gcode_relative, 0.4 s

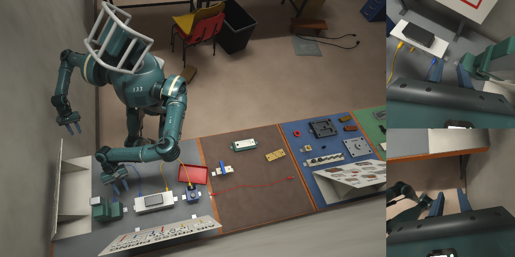R 320 -316 62, 39 32 -86, 64 -76 1, 32. L 532 137 167, 45 47 -76, 73 -69 1, 32. Base. Camera 621 473 1223, -44 -11 -89, -34 94 5

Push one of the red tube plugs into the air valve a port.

T2 G91 G1 X-29.8 Y86.5 Z25.3 A-0.1 B0.2 C10.3 S32.4
